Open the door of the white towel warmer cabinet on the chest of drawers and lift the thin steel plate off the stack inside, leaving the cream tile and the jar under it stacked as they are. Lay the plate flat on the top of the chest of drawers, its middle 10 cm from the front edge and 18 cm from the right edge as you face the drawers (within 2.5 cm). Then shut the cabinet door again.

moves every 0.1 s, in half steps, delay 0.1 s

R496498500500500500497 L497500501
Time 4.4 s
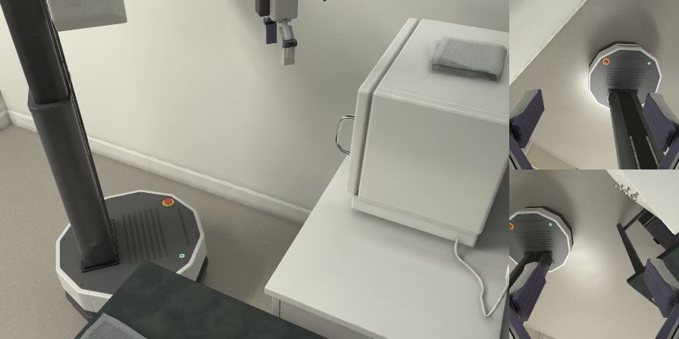C539 R512619491500600500531500405096e450539448 L462641668500600500530500405096e434514660

R507510503505500498500
R523526507512500496494
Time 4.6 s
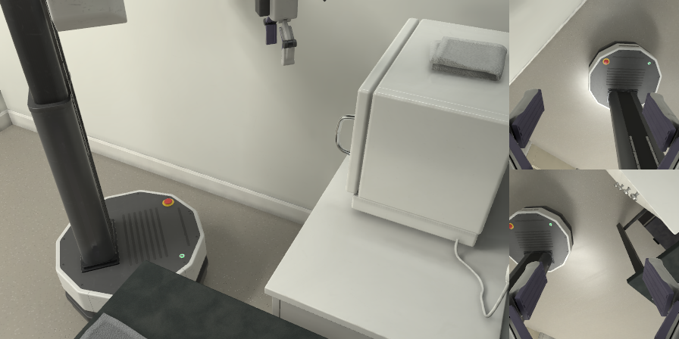C539 R512619491500600500531500405093e450539448 L462641668500600500530500405096e434514660

R542550513521502491500
R558568517529502486495
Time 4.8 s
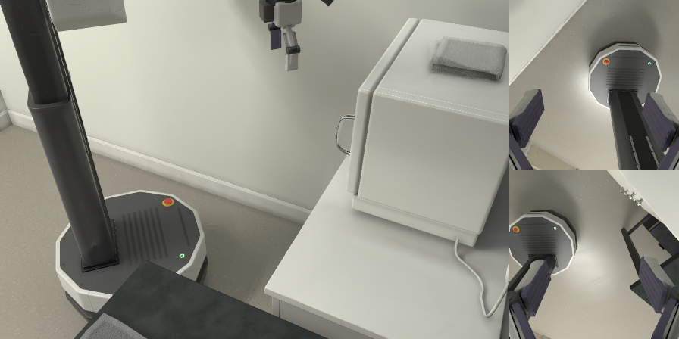C539 R517625492502600508530507405088e453541449 L462641668500600500530500405096e434514659

R565578522533502481500
R566578524533502477494
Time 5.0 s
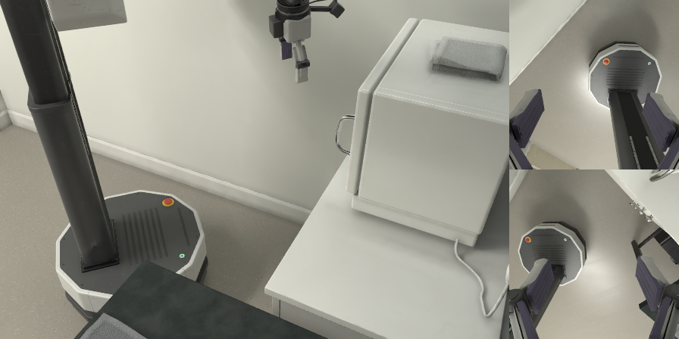C539 R522631493506598516530514406083e455543449 L463642668500600500530500405096e434514659

R560570528531504471500
R553564530531504467494
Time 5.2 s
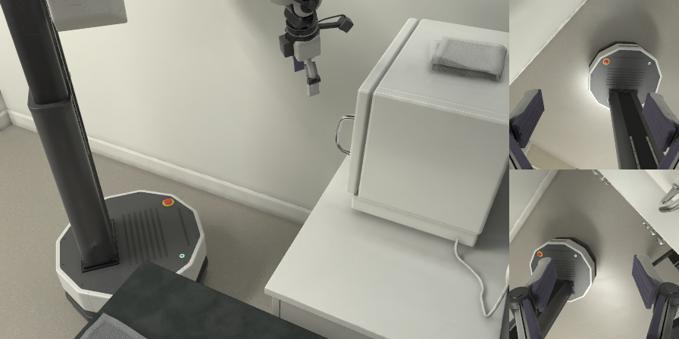C539 R529639496514595527531522408077e459547450 L463641668500600500530500405096e434514659

R544558529528506464500
R538552528524508462494
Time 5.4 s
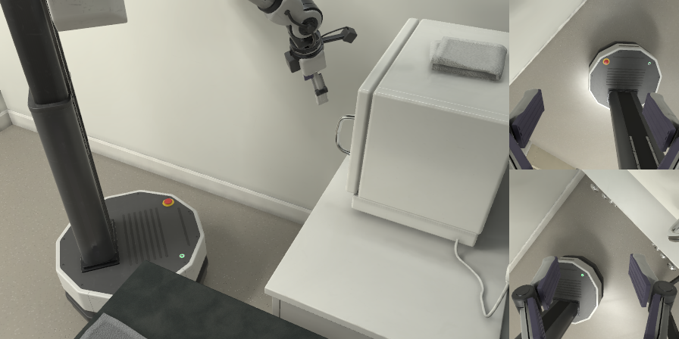C539 R534645499524590536532528410071e462550450 L463642668500600500530500405096e434514659

R531546525518512462500
R526540521513514462493
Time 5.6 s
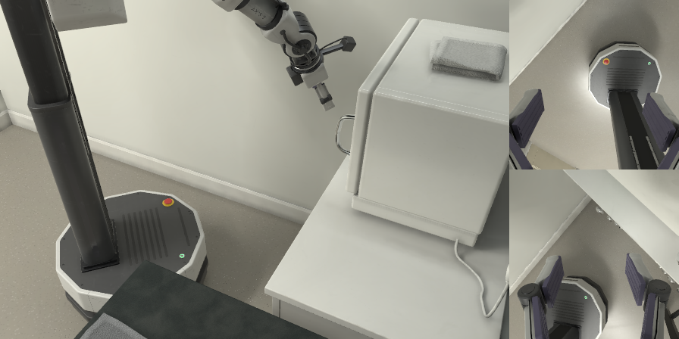C539 R538651501536583542533531411064e465554450 L462641668500600500530500405096e434514660

R516532519510516463500
R506524513506516468500 L497498503
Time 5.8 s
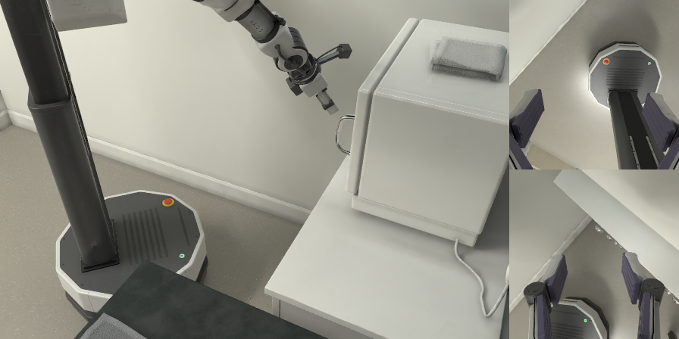C539 R542656504551574543532530410057e468557452 L463641668500600500530500405096e434514659

R496520505500518472493
R491518496496522473500
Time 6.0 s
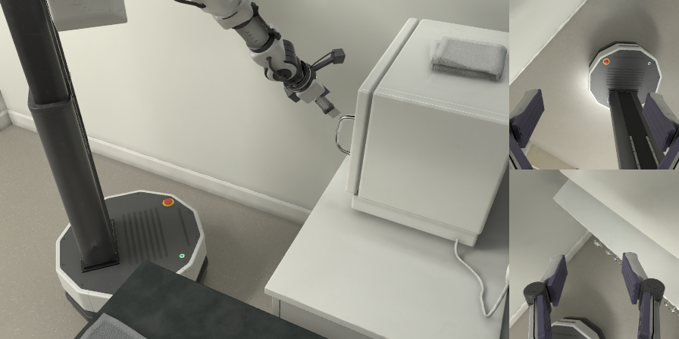C539 R542659504561569540530527408050e470559453 L463641668500600500530500405096e434514660

R485516490494526472492
R479514483492530473500
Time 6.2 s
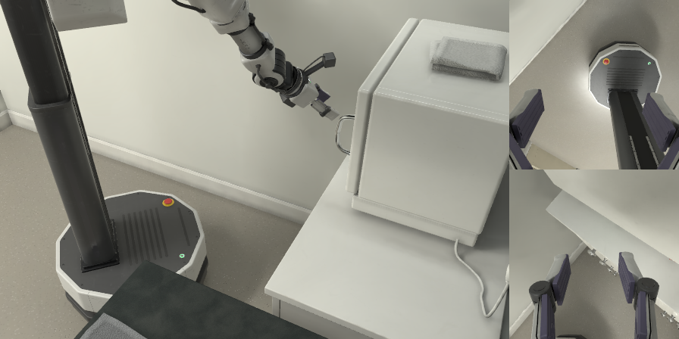C539 R542660504568565535526524406047e471560453 L462641668500600500530500405096e434514660

R474512474486532475493
R470508466483532478500
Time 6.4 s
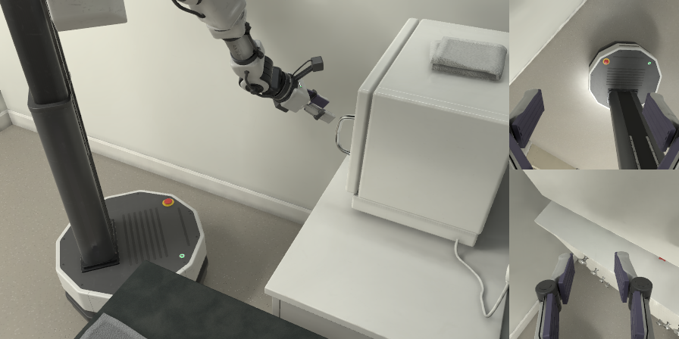C539 R540662502577559526518519403039e473563454 L462641668500600500530500405096e434514660

R469504459482532480496
R472500452482532480500
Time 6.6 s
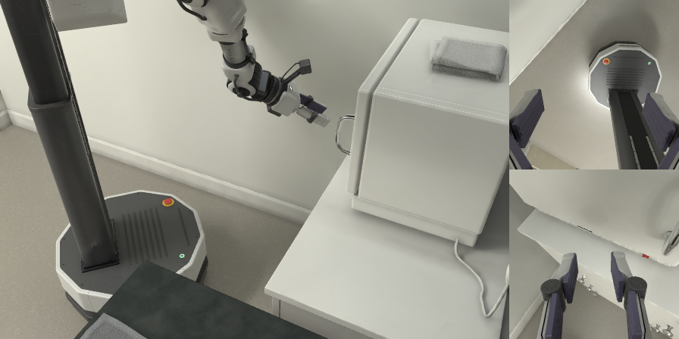C539 R537663498583554513508512401032e475564456 L463641668500600500530500405096e434514660

R481496445482532480500
R499496437485530479500
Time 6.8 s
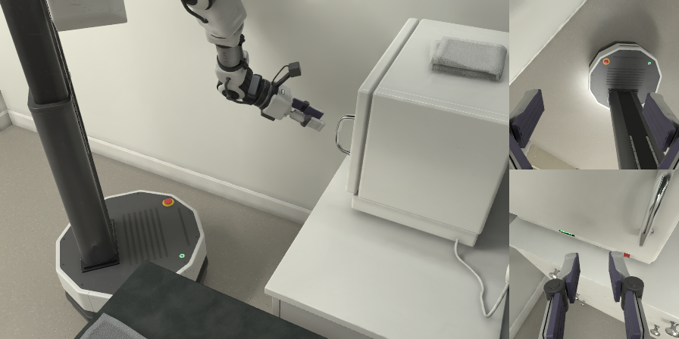C539 R534663491588548498495504400031e478567458 L462641668500600500530500405096e434514660

R517498436489526478500
R535500451493518484500
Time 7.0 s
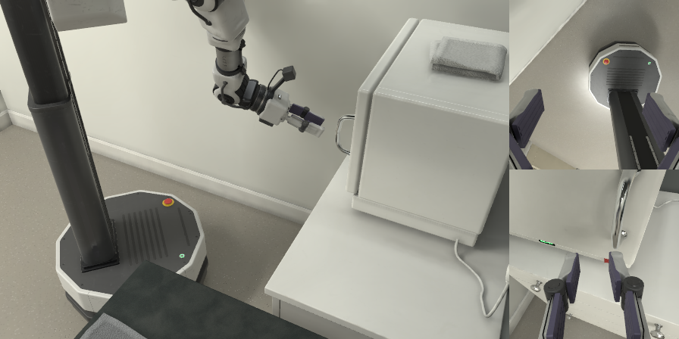C539 R535663485590541488486501401031e481569461 L462641668500600500530500405096e434514660

R545500473
R546500488499504497500
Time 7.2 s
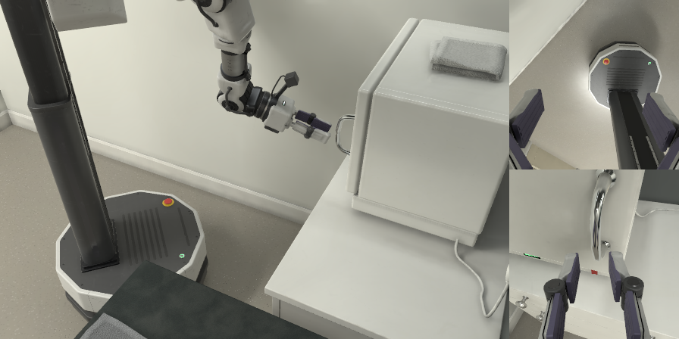C539 R539664482591538484483500401031e482569463 L462641668500600500530500405096e434514660

R541500495
R525500497
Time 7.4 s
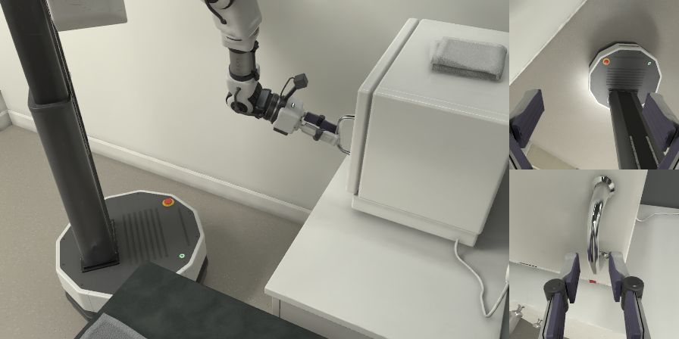C539 R543664481591537483482500402031e485569466 L463641668500600500530500405096e434514660

R509498499
hold
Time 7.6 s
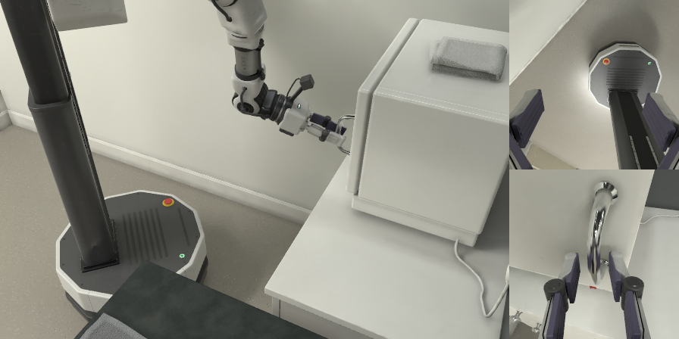C539 R546664480591537483482500402031e487569468 L463641668500600500530500405096e434514660

R497496501500500500470
hold
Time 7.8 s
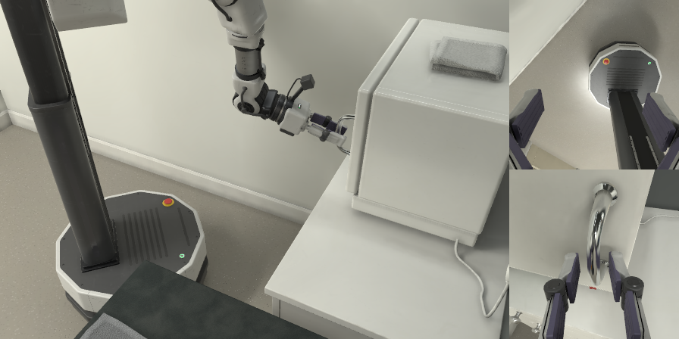C539 R546664480591537483482500402031e487569468 L462641668500600500530500405096e434514660

hold
hold
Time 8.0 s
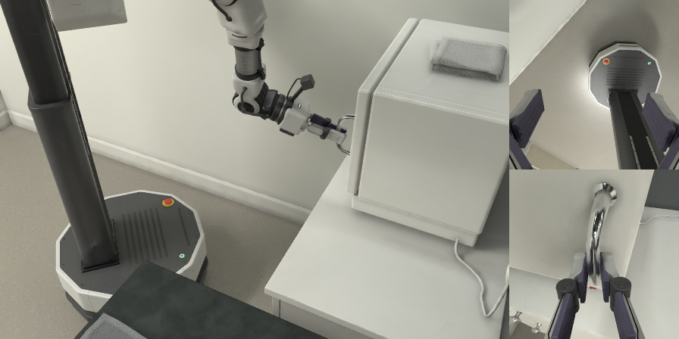C539 R546664480591537483482500402011e487569468 L462641668500600500530500405096e434514660

hold
hold
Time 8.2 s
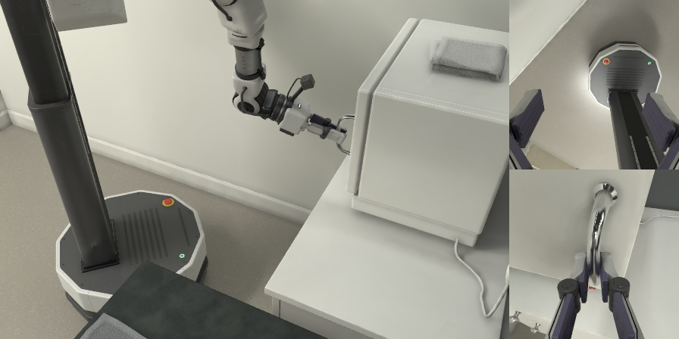C539 R546664480591537483482499402011e487568468 L462641668500600500530500405096e434514660

R479498515503498499500
R458498528503494499500
R434498551503492499500
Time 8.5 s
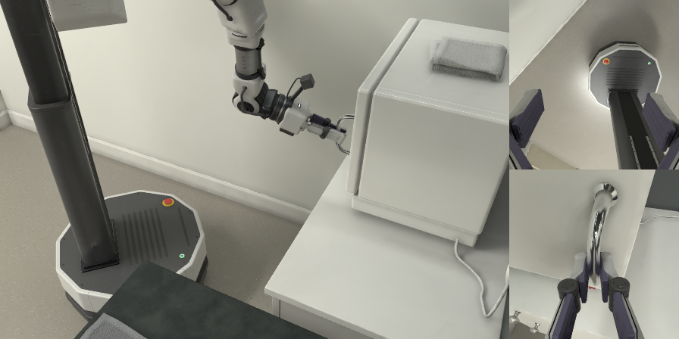C539 R545664481591537482481499402011e487568469 L463641668500600500530500405096e434514660

R423498564503490499500
R417498577503488499500
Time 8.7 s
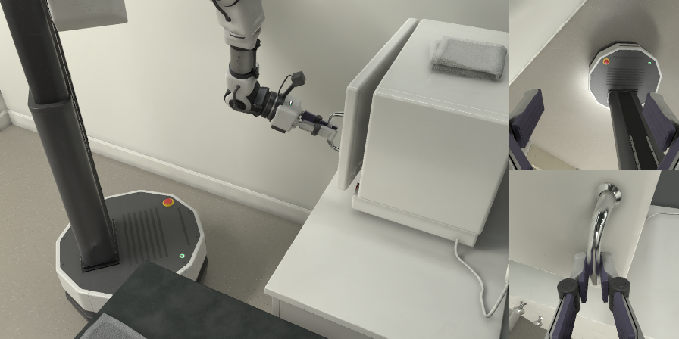C539 R539664485591537484483499401011e487569469 L463641668499600500530500405096e434514660

R423498579504486500500
R427498585504488500500
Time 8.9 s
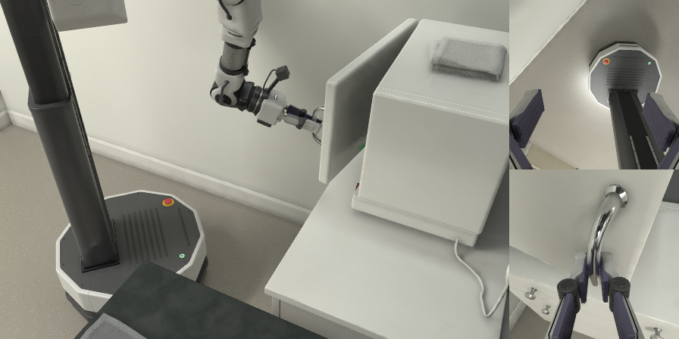C539 R531664492592538486486498401012e490570474 L462641668500600500530500405096e434514660

R432500589505488498500
R436500595505488498500
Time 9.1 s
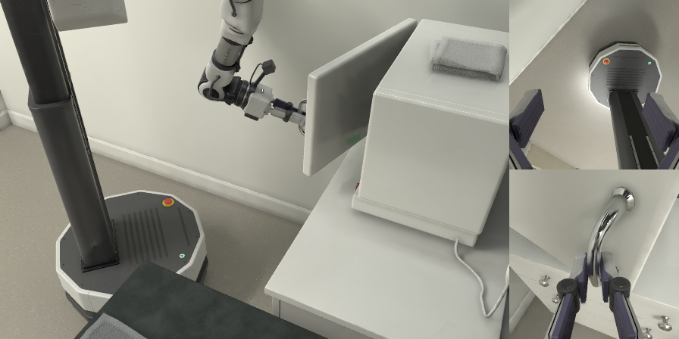C539 R524664500592538490490498401012e495572482 L463641668499600500530500405096e434514659

R441500599504488500500
R446500601503488499500
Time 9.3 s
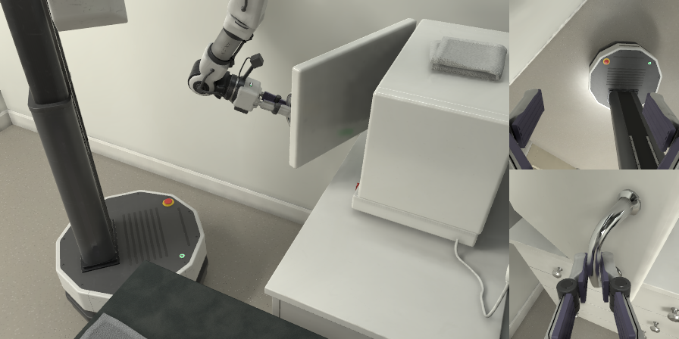C539 R517664509592537493493499400012e501575496 L463641668500600500530500405096e434514659

R453500602503488499500
R457500606504488500500
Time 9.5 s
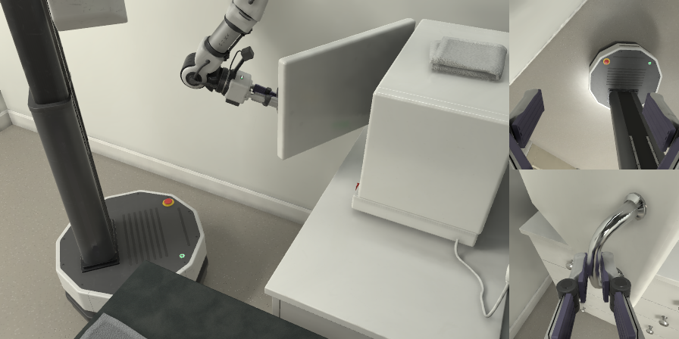C539 R512664519593538496496498400013e504578514 L463641668500600500530500405096e434514659

R463500608504488500500
R469500608504488500500
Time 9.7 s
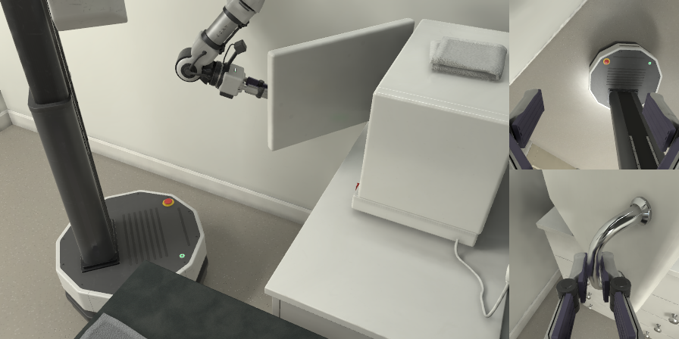C539 R508664529593538499500498400013e504581535 L463641668499600500530500405096e434514659

R474500606504490500500
R481500585504492500500
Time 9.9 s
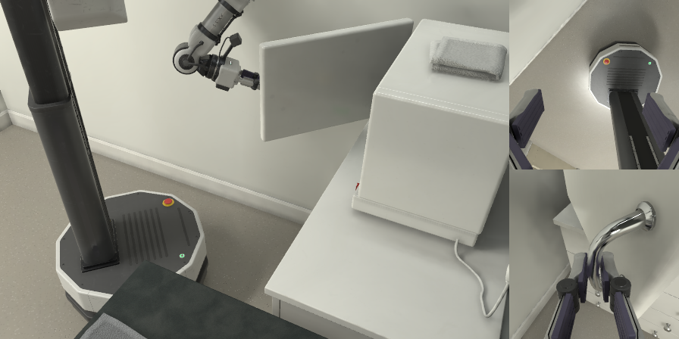C539 R505664542593538503504498400013e494580564 L462641669500600500530500405096e434514659

R486500561504492500512
R492500531
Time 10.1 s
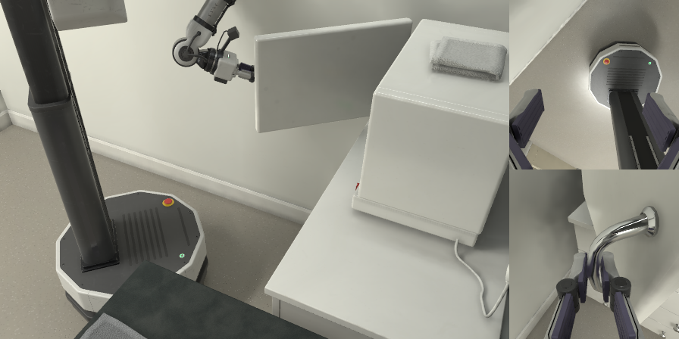C539 R503664551592538505506498400013e488579575 L462642669500600500530500405096e434514659

hold
R498500499
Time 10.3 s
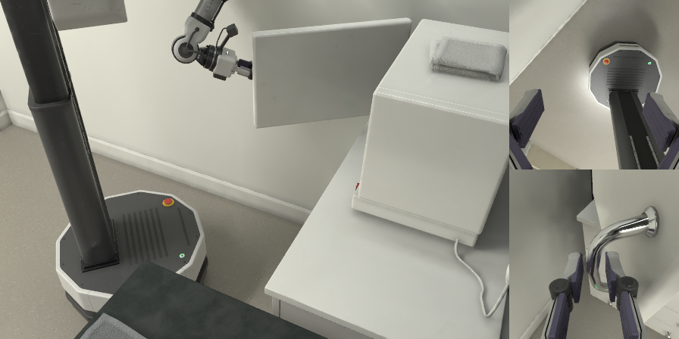C539 R503664553592538507508499400025e486579577 L462642669500600500530500405096e434514659

R494500498
R477502497500498504500
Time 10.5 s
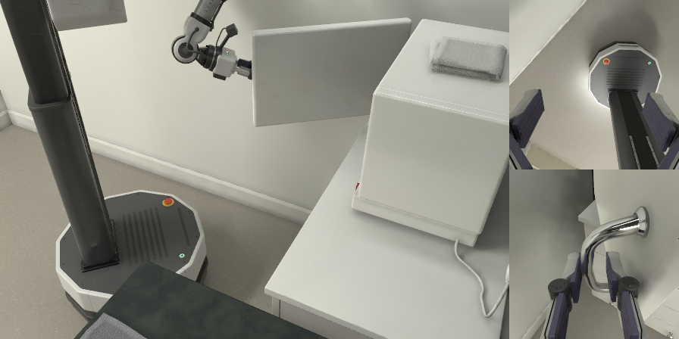C539 R503664553592538508508500400025e486579577 L462641668500600500530500405096e434514659

R457506495500496511500
R446520495510498517500
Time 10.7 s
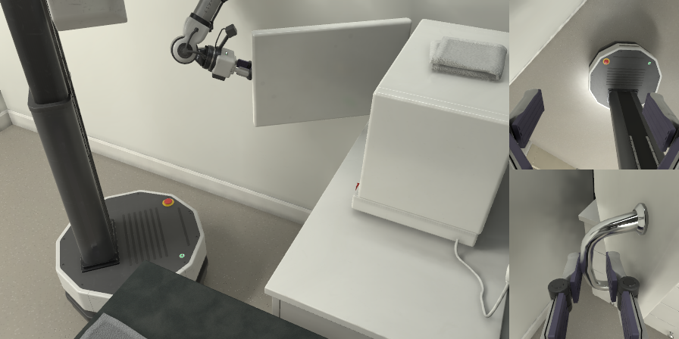C539 R500664553591540508509500400025e485581579 L462641669500600500530500405096e434514659

R445536497522500520500
R451546498530504521500
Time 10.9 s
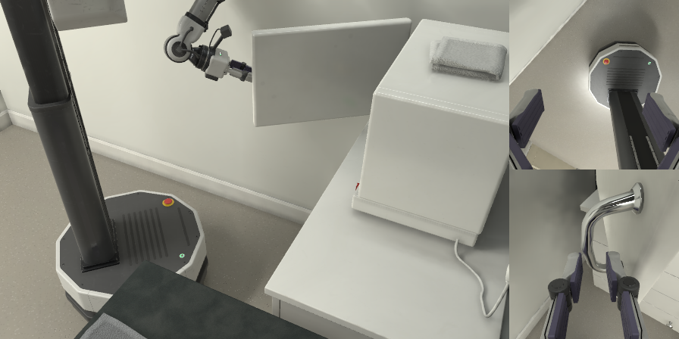C539 R496666553589544510510503400025e485582579 L462641669500600500530500405096e434514659

R457550495532504522500
R459550494533504520500
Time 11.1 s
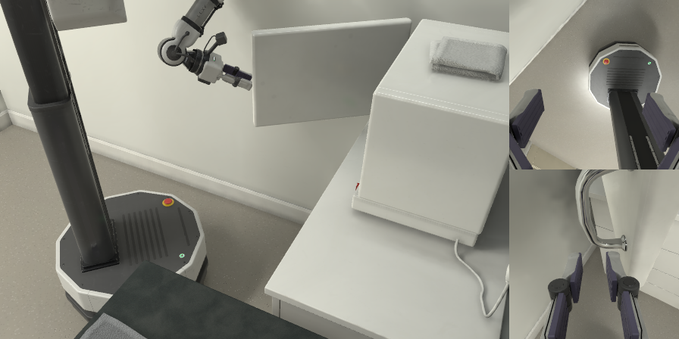C539 R490672553585550514507517402025e487590576 L462641669500600500530500405096e434514659

R463548491533504520500
R472538474534508518500
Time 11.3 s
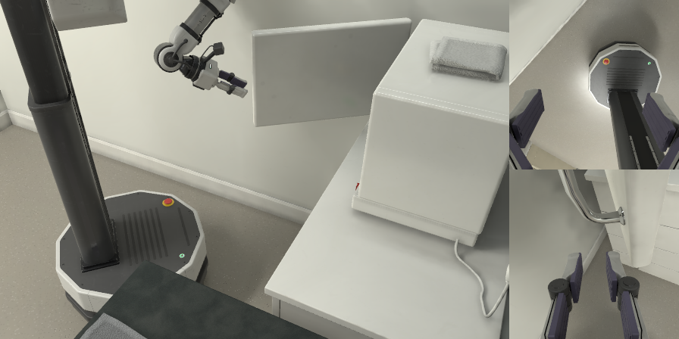C539 R486677552582554519504528404025e490596570 L462641669500600500530500405096e434514659

R486528454534512516497
R502516430536516512500
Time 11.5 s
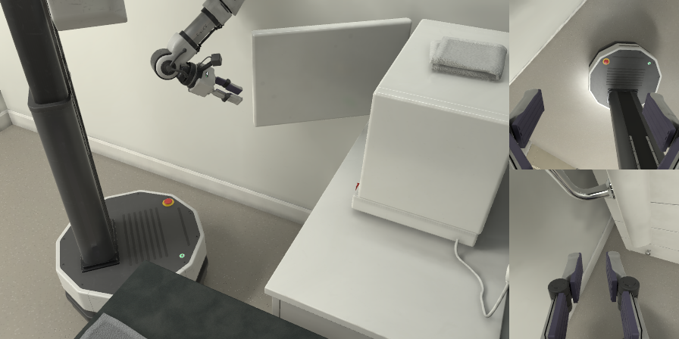C539 R484680551580556522500537407025e492599565 L462641669500600500530500405096e434514659

R513506415535518510500
R519500404536518508500
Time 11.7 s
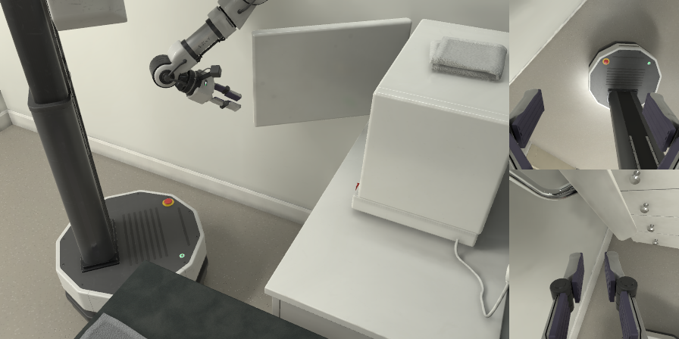C539 R484682545579557524493548412022e498602549 L462641669500600500530500405096e434514660

R526496405536516506500
R537490409536514502500
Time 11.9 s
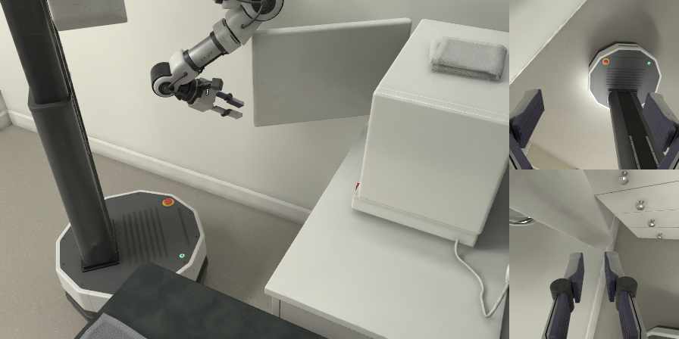C539 R486682535579556526485558420022e502602526 L463641669500600500530500405096e434514660

R549484412538512498497
R560478416539510494500
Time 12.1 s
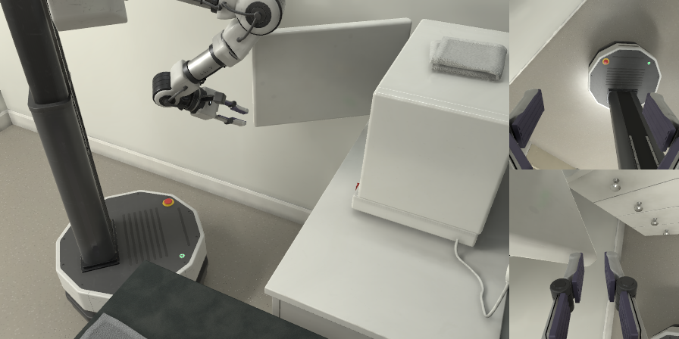C539 R489682526580553528480567428022e501599502 L462641668500600500530500405096e434514660

R567474419538508492500
R576470423537506489500
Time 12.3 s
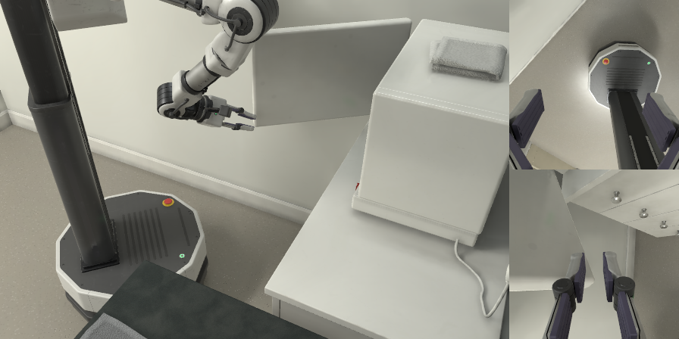C539 R495680517582548532479577439019e494593480 L462641668500600500530500405096e434514660

R583466428536504486500
R585464429536504484500
